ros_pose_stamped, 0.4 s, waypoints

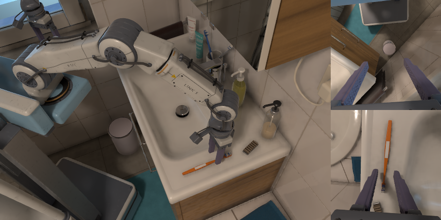R 337 -716 40, -6 6 -100, 70 71 0, 35. L 488 -8 212, 0 0 -100, 0 100 0, 80. Camera -80 -827 814, 54 34 -77, 41 -91 -12
right_pose: {position: {x: 0.3368, y: -0.7159, z: 0.0400}, orientation: {x: -0.377, y: -0.925, z: -0.018, w: 0.041}}
right_gripper: {position: 0.0346}
left_pose: {position: {x: 0.4881, y: -0.0077, z: 0.2119}, orientation: {x: 0.000, y: -1.000, z: 0.000, w: 0.000}}
left_gripper: {position: 0.0800}

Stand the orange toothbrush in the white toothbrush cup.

right_pose: {position: {x: 0.3375, y: -0.7173, z: 0.0160}, orientation: {x: -0.380, y: -0.924, z: -0.016, w: 0.039}}
left_pose: {position: {x: 0.4881, y: -0.0075, z: 0.2120}, orientation: {x: 0.000, y: -1.000, z: 0.000, w: 0.000}}
